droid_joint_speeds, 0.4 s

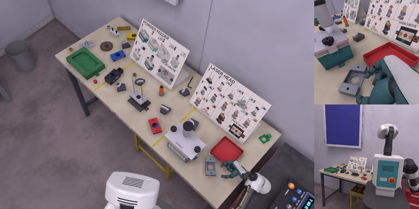R joints 24 26 82 78 -86 -8, 494 -217 56, -33 64 -69, 89 45 0, 25, tips 15 19 124, 15 75 126, 7 44 74, -10 40 66, -21 39 60. Torso joints 390. Base. Camera -135 -177 1503, 47 28 -84, 50 -86 0

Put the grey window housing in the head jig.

[0.01, -0.01, -0.04, -0.01, -0.01, -0.03, 0.74, 0.000, 0.000, 0.000, 0.000, 0.000, 0.000, 0.000, 0.000, 0.000, 0.000, 0.000, 0.000, 0.000, 0.000, 0.000, 0.000, 0.000, 0.000, 0.000]
